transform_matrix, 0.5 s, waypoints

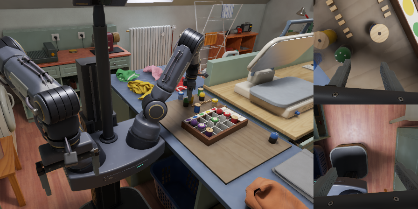R 370 -247 1136, 0 0 -100, 0 -100 0, 110. L -88 558 963, 0 0 -100, 83 -56 0, 54. Base. Camera 813 -304 1598, -71 49 -50, 55 84 4
right matrix: 1.000 -0.002 0.000 0.370 -0.002 -1.000 0.001 -0.247 0.000 -0.001 -1.000 1.136; gripper: 0.110
left matrix: 0.564 0.826 -0.001 -0.088 0.826 -0.564 0.002 0.558 0.001 -0.002 -1.000 0.963; gripper: 0.054
base: 0.000 0.000 0.000

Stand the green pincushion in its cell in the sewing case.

right matrix: 1.000 -0.002 -0.002 0.371 -0.002 -1.000 0.000 -0.247 -0.002 0.000 -1.000 1.136
left matrix: 0.565 0.825 -0.003 -0.136 0.825 -0.565 0.005 0.587 0.003 -0.006 -1.000 0.949
